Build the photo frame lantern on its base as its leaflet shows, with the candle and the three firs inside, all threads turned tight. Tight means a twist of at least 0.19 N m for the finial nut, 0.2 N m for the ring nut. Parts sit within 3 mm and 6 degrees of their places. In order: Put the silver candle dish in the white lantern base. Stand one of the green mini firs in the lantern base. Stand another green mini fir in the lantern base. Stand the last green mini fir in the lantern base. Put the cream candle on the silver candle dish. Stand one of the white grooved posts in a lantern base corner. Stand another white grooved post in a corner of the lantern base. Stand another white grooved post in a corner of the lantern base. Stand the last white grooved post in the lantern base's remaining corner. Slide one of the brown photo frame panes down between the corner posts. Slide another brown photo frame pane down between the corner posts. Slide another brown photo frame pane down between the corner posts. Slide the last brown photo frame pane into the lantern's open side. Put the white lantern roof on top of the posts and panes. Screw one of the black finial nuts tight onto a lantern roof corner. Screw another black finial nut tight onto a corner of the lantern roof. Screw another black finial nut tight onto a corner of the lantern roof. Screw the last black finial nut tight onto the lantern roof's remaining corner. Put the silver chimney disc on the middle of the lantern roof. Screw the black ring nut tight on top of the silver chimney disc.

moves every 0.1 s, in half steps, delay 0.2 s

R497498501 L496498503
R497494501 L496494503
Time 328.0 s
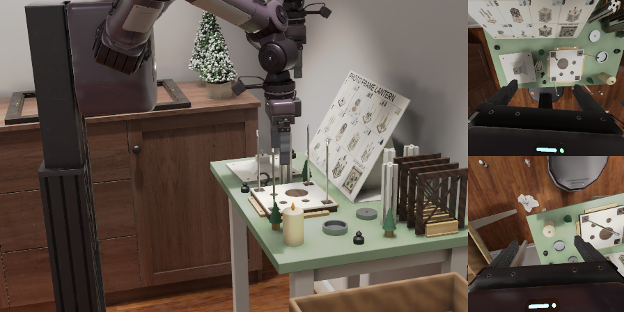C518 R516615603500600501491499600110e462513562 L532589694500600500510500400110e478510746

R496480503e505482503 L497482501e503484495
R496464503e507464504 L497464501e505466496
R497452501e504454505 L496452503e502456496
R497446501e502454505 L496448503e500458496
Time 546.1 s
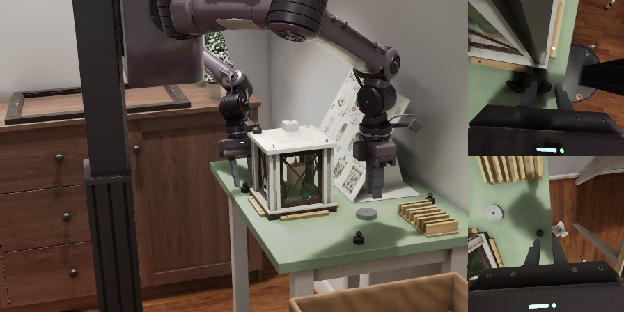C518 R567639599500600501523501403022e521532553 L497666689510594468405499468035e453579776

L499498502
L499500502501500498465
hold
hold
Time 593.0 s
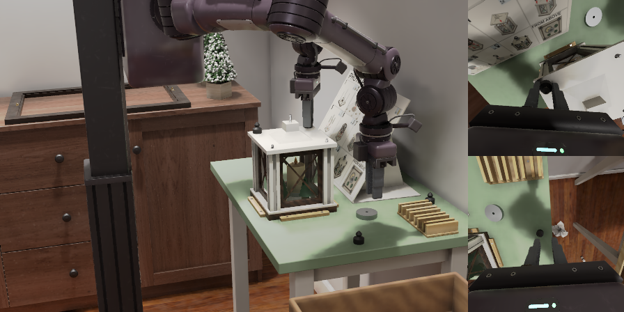C518 R567639598500600501523501403022e521533553 L540622686500600500453500412023e510525748

L497500501500608500500e501474485
L496500503500606500500
L496500503500606500500e499472484
L496500503500606500500
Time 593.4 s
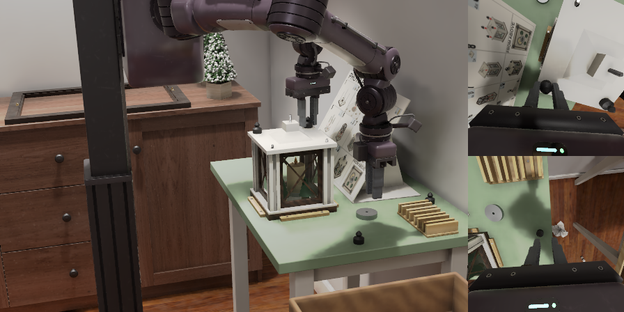C518 R567639598500600501523501403022e521533553 L540622686500600500404500474023e510519745

L496500503500608500500
L496500503500608500500e500474479
L497500501500608500500
L497500501500606500500e498470474
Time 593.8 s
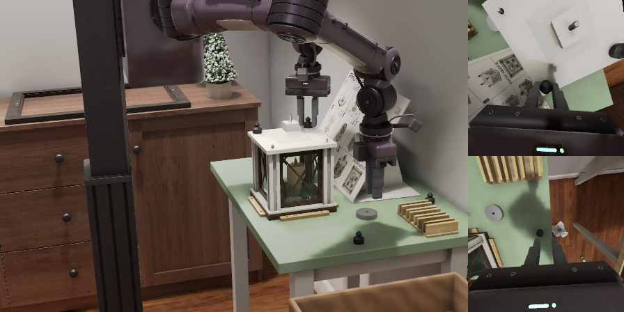C518 R567639598500600501523501403022e521533553 L540622686500600500415500553023e510512741

L497500501500606500500
L496500503500606500500
L496500503500606500500e500490487
L497500501500606500500e502500496
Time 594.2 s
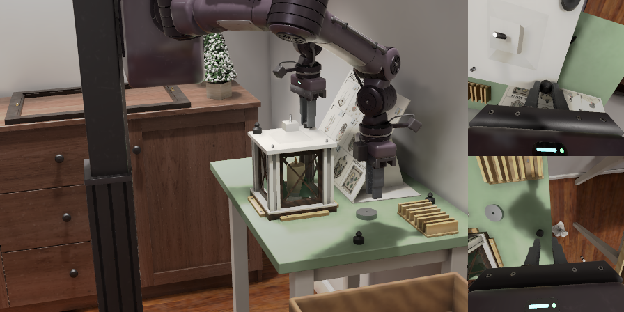C518 R567639598500600501523501403022e521533553 L540622686500600500481500598023e509506736

L497500501500608500500e503502495
L497500501500608500500e503506499
L497500501500608500500e503504499
L497500501500606500500e502502496
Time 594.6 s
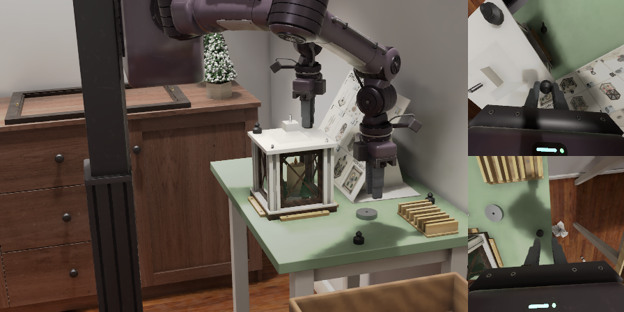C518 R567639599500600501523501403022e521533553 L540622686500600500559500581023e509506736

L497500501500606500500e503504499
L497500501500606500500e502502496
L497500501500606500500e503504499
L497500501500608500500e501500498
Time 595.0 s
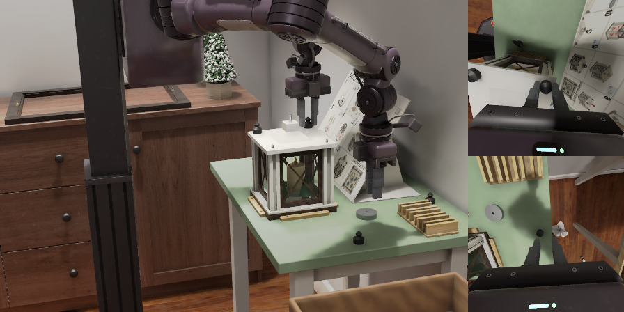C518 R567639599500600501523501403022e521533553 L540622686500600500599500512023e509505736

L497500501500608500500e501500498
L497500501500606500500
L497500501500606500500
L497500501500600500500
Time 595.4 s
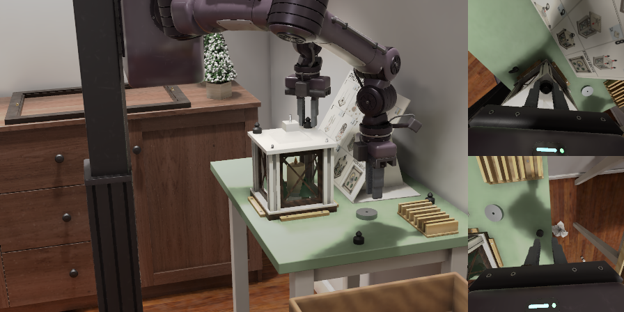C518 R567639598500600501523501403022e521533553 L540623686500600500576500435023e508504735

L497500501500562500500
hold
hold
L497500501500500500500
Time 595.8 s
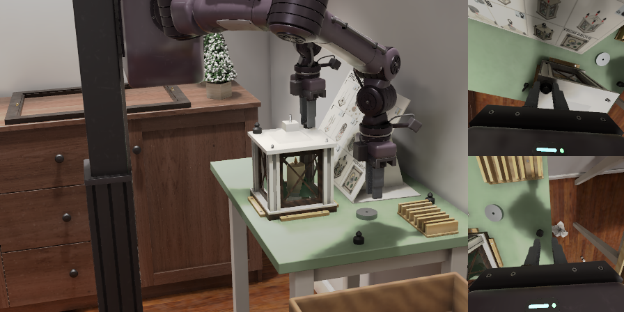C518 R567639598500600501523501403022e521533553 L540623686500600500538500407023e507501732

hold
L497500501500500500510
L497500501500500500508
hold
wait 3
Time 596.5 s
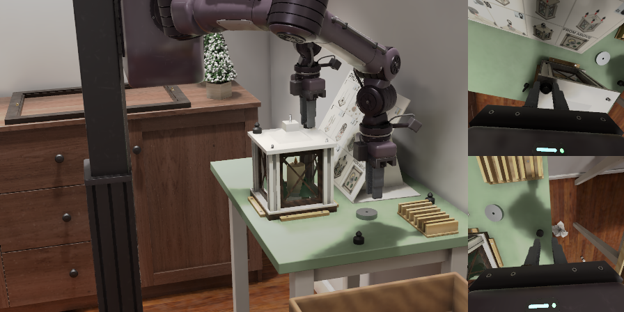C518 R567639599500600501523501403022e521533553 L540623686500600500538500407033e508501732

L496498503500496500500
L496498503500484500500
L496500503500466500500
L499500502500434500500
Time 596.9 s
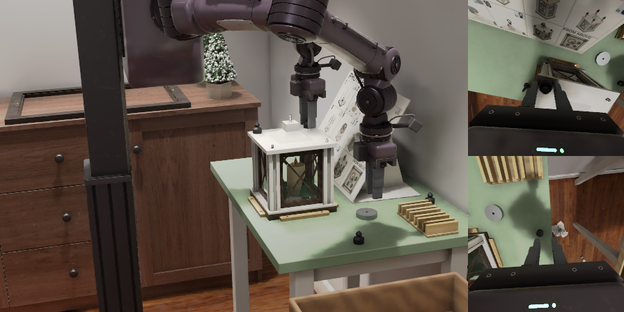C518 R567639598500600501523501403022e521533553 L540623686500600500540500408031e508501732

L499500502500406500500
L497500501500394500500
L497498501501392498500
L496498503501392498500
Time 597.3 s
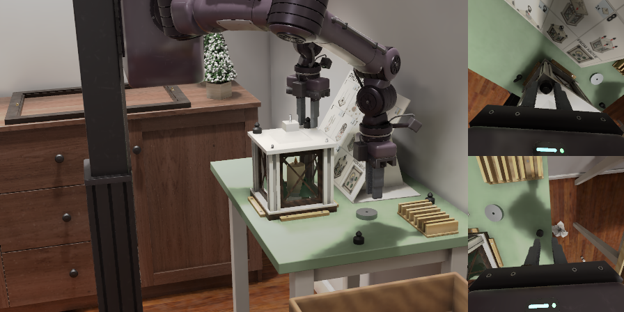C518 R567639598500600501523501403022e521533553 L540623686500600500583500444031e509507737

L496498503500392500500
L499500502500392500500
L497500501500394500500e505528512
L497500501501394498500
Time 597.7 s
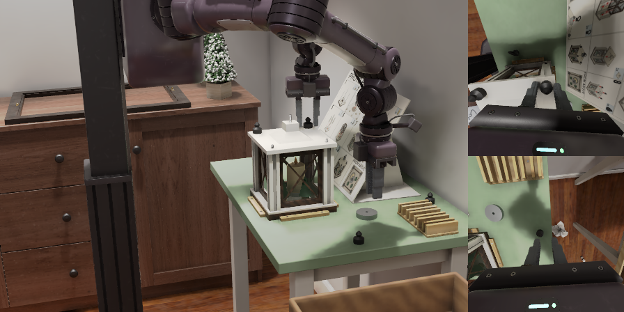C518 R567639598500600501523501403022e521533553 L540623686500600501597500524031e510514742

L497498501501392498500
L497498501500392500500
L496500503500394500500e502526510
L496500503500394500500
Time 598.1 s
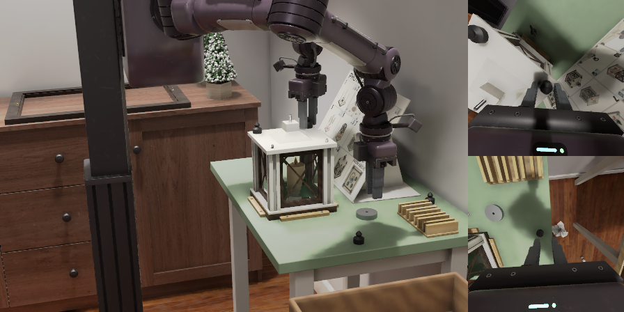C518 R567639598500600501523501403022e521533553 L540623686500600501548500588031e510520745

L497498501500392500500
L497498501500392500500e502520505
L497500501501392498500e502500496
L497500501501392498500
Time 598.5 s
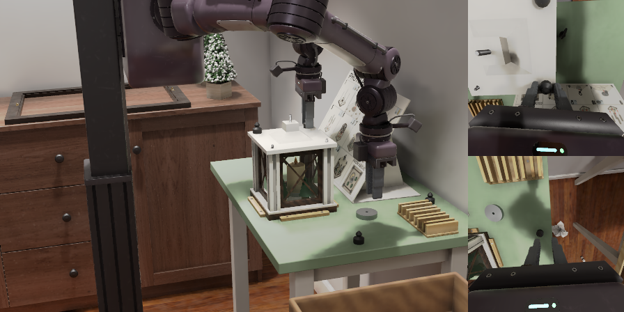C518 R567639599500600501523501403022e521533553 L540623686499600500468500595031e510525747

L497498501500400500500e501500498
L498498504500438500500
L497498501500480500500e502490492
hold
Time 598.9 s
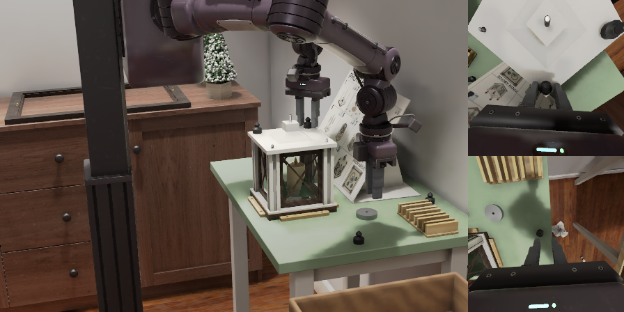C518 R567639598500600501523501403022e521533553 L540623686500600500412500547031e510525747

L497498501500502500482
L496500503
hold
hold
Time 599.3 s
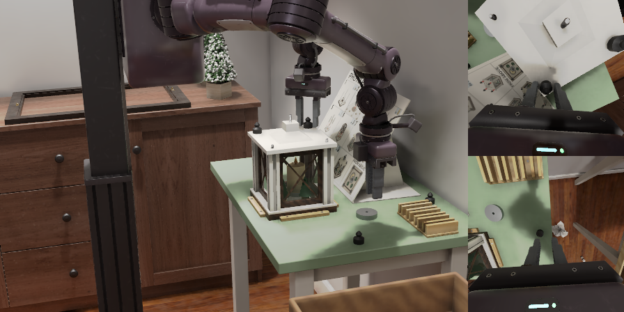C518 R567639598500600501523501403022e521533553 L540623686499600500410499544031e510524747

hold
hold
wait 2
L497498501500516500500
L497498501500536500500
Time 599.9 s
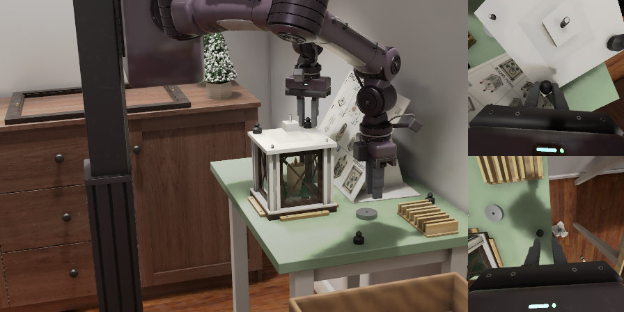C518 R567639598500600501523501403022e521533553 L540623686499600500410499544023e510524747

L497498501500564500500
L497498501500590500500
L497498501500600500500
L497498501500600500500e500470482
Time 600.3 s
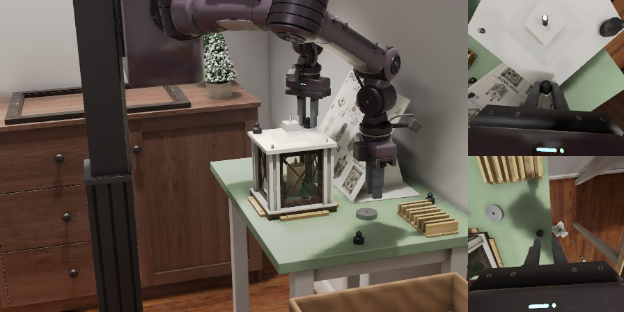C518 R567639599500600501523501403022e521533553 L540623686500600500433499574023e510521745

L497498501500600500500
L497498501500602500500
L497498501500602500500
L497498501500602500500e499474481
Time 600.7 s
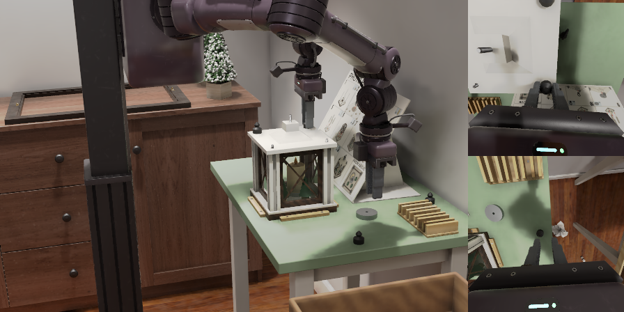C518 R567639599500600501523501403022e521533553 L540623686500600501504499600023e510515742

L497498501500602500500
L497498501500602500500
L497498501500602500500e495468475
L497498501500602500500
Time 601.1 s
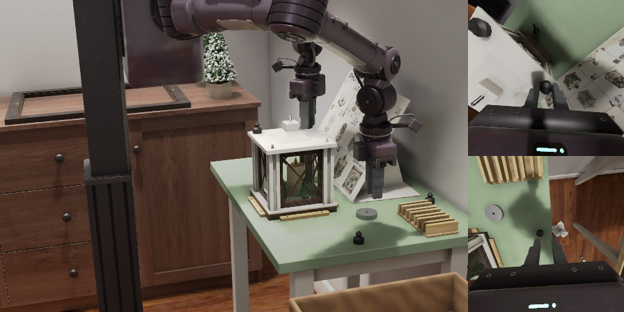C518 R567639599500600501523501403022e521533553 L540623686500600501573500568023e509509739

L497498501500604500500e499490488
L496498503500604500500e503506504
L496498503500604500500e502504501
L498498504500600500500e502506501
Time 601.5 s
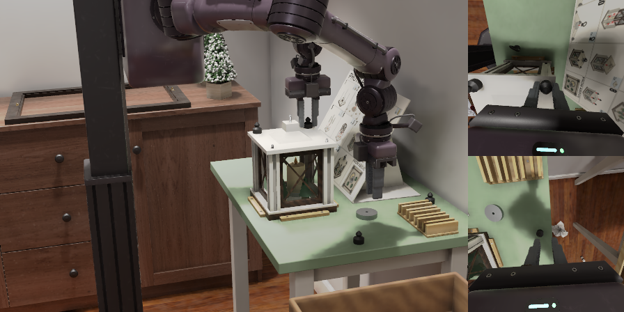C518 R567639598500600501523501403022e521533553 L540623686500600500600500498024e509506736

L497498501500578500500
L497498501500550500500
L497498501500524500500
hold
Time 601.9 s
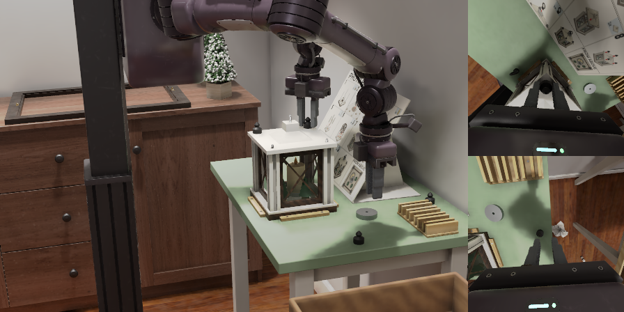C518 R567639599500600501523501403022e521533553 L540623686500600500579500438024e509505736

hold
L497498501500518500500
L497498501500532500500
L499498502498528499500
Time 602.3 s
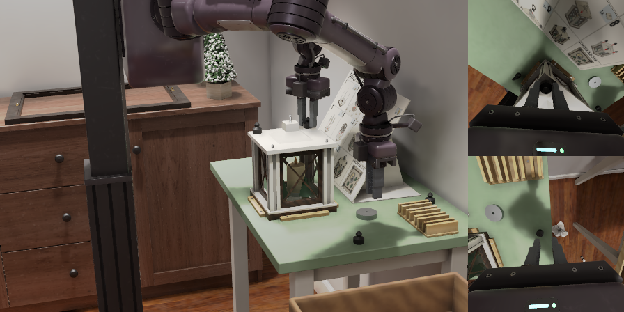C518 R567639599500600501523501403022e521533553 L540623686500600500574500432023e509504735

L499498502498524499500
L499498502500528500500
L497498501500534500500
L497498501500524500500
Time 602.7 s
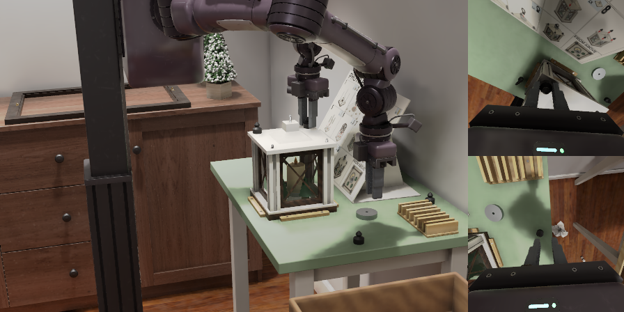C518 R567639599500600501523501403022e521533553 L540623686500600500559500419024e508503734

hold
hold
L497498501501502498514
hold
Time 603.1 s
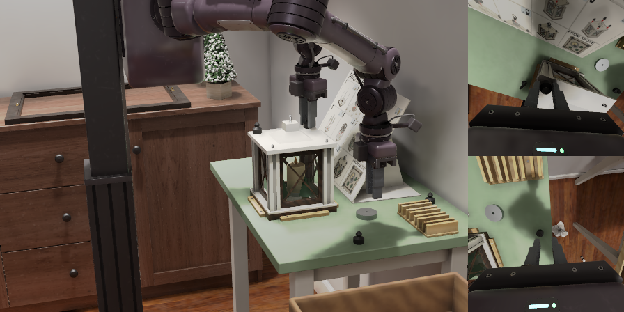C518 R567639598500600501523501403022e521533553 L540623686500600500548500412024e508502733

hold
hold
R496498503498500499518 L496498503
R493504505498498499500 L496484503
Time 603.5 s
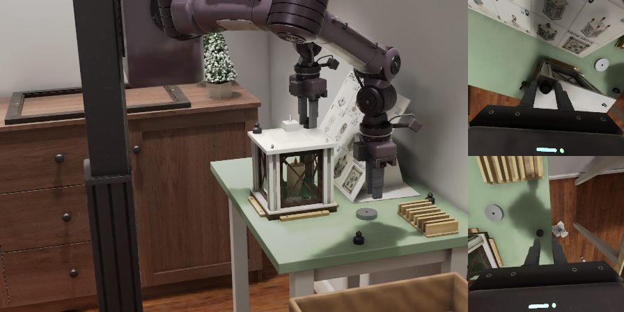C518 R567639598500600501523501403022e521533553 L540623686500600500547500412038e508502733

R489512508 L496466503
R478530511500496500500e505522503 L495452506498498499500
R471550516500492500500e507534508 L491450513498494499500
R471564516500492500500e511534513 L481464535499484502500
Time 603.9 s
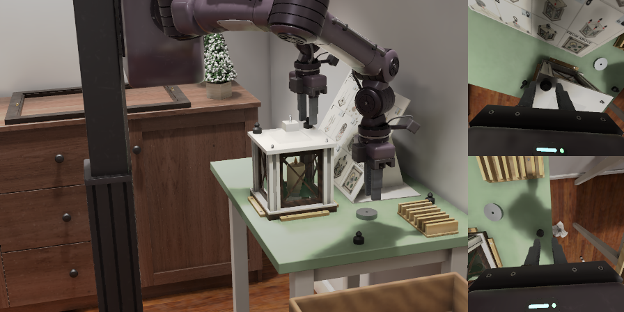C518 R566642600500600500524500403031e521535553 L540618686501600500547500412038e505498735

R475564516501494498500e514528516 L473482556499472502500
R483550511500496500500e512522515 L466500568500466500500
R493530505500498500500e511514513 L463514571500464500500e477514560
R497514501 L461522570500464500500e478534572
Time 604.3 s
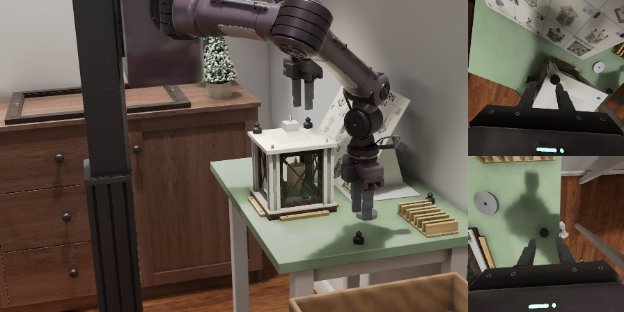C518 R560656603500600500530500404040e524541556 L536611695501600499561499420038e499495745

L461528570502464501500e477554583
L463532571502464501500e472568587
L462538573500464500500e462576586
R497498501 L463546571500464500500e456584579
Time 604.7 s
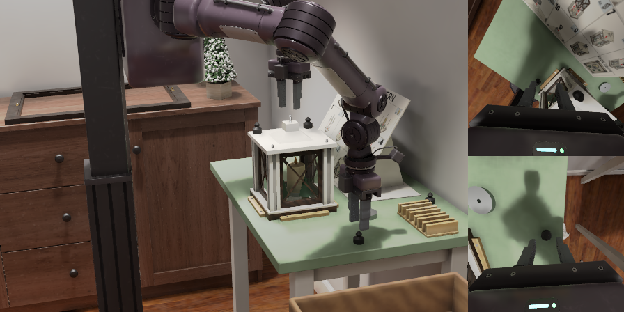C518 R560659603500600500530500405040e524542557 L527617710500600500580500440038e492506764

L461552570500466500500e447590571
L464560565501468498500e449582554
L469566554501472498500e458572537
L482556534502482501500e478548520
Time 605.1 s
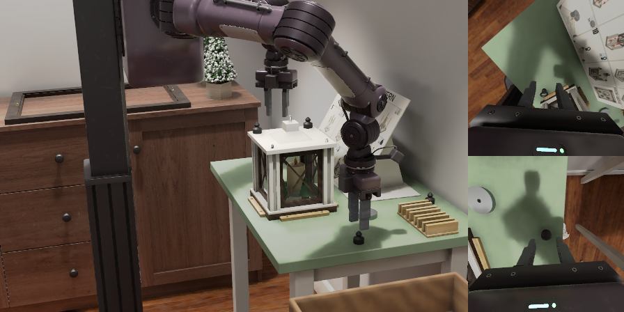C518 R560659603500600500530500405040e524542556 L519628726500600499593500464038e480524780

L493540514
L499518502
L499504497
hold
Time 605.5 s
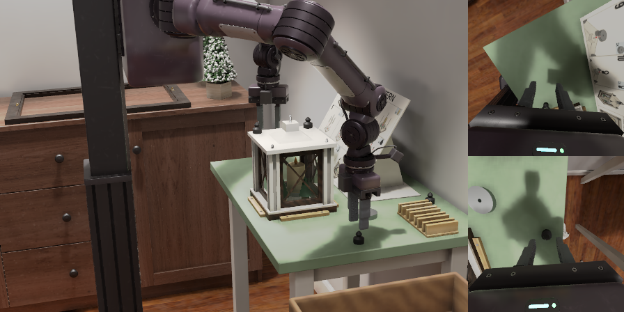C518 R560659603500600500530500405040e524542557 L516639732500600500597500475038e478531782

hold
R497506501
R500518500
R500530500
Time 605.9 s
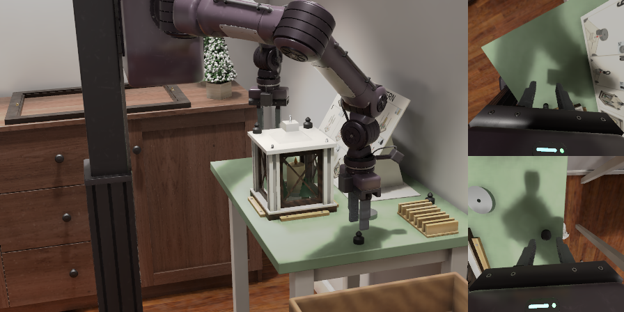C518 R560659603500600500530500405040e524542557 L516639732500600501597500474038e478531782

R497538501
R497534501
R498522499
R498508499
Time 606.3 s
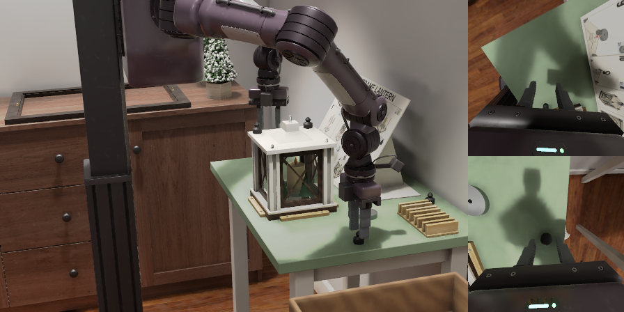C518 R560666603500600500530500405040e526546560 L516639732500600500597500474038e478531782

hold
R497498501
R497498501500500500460
hold
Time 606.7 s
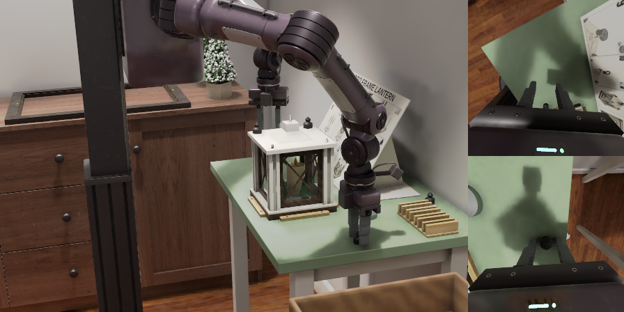C518 R560668603500600500530500405040e526547560 L516639732500600500597500474038e478531782

hold
hold
hold
hold
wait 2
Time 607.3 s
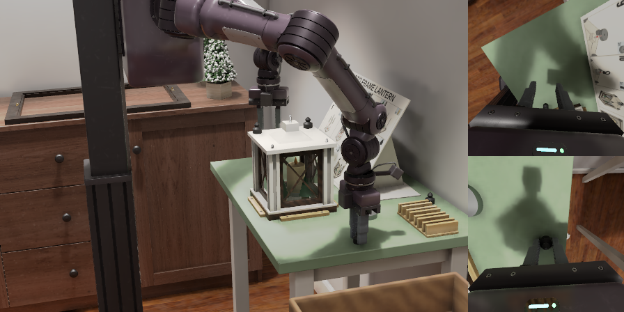C518 R560668603500600500530500405024e526547560 L516639732500600500597500474038e478531782

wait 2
R498484499
R497466501500496500500
R496446512498484499500
R492432523498468499500
R489424537500450500500
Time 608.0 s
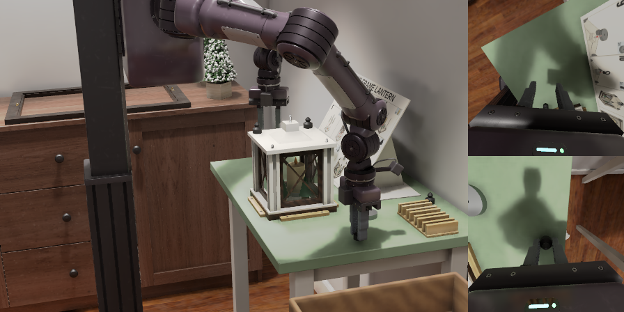C518 R560663603500600500533500406024e525543558 L516639732500600500597500474038e478531782

R486424547500434500500
R485426553499428502500e516460522
R485432553499426502500e520460526
R485436553499426502500e519462528
